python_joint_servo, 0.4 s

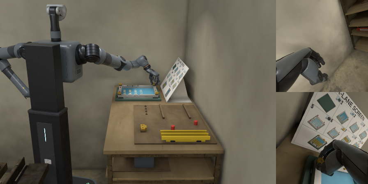R joints 56 33 -29 27 12 -83 96, 677 -524 944, 0 0 -100, -8 -100 0, 16, tips 19 30 123, 25 64 125, 6 62 124, -14 43 57. L joints 20 85 -100 125 -37 -50 124, 290 261 787, 1 0 -100, -100 0 -1, 30, tips 17 -24 124, 26 -70 125, 6 -70 125, -13 -41 66. Torso joints 735. Base. Camera -1523 -905 1597, 92 22 -31, 23 -97 1
right.servo_j([0.979, 0.569, -0.498, 0.476, 0.217, -1.443, 1.672])
right.gripper.move(0.016)
right.move_thumb(0.019, 0.030, 0.123)
right.move_index(0.025, 0.064, 0.125)
right.move_middle(0.006, 0.062, 0.124)
right.move_ring(-0.014, 0.043, 0.057)
left.servo_j([0.357, 1.483, -1.746, 2.177, -0.652, -0.868, 2.164])
left.gripper.move(0.030)
left.move_thumb(0.017, -0.024, 0.124)
left.move_index(0.026, -0.070, 0.125)
left.move_middle(0.006, -0.070, 0.125)
left.move_ring(-0.013, -0.041, 0.066)
torso.move(0.735)
base.move(0.000, 0.000, 0.000)

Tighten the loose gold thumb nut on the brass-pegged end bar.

right.servo_j([0.986, 0.566, -0.500, 0.464, 0.219, -1.443, 1.674])
right.gripper.move(0.022)
right.move_thumb(0.020, 0.027, 0.123)
right.move_index(0.025, 0.067, 0.125)
right.move_middle(0.006, 0.065, 0.124)
right.move_ring(-0.013, 0.043, 0.057)
left.servo_j([0.357, 1.483, -1.746, 2.176, -0.651, -0.867, 2.164])
left.move_middle(0.006, -0.070, 0.124)
base.move(0.000, 0.000, -0.001)
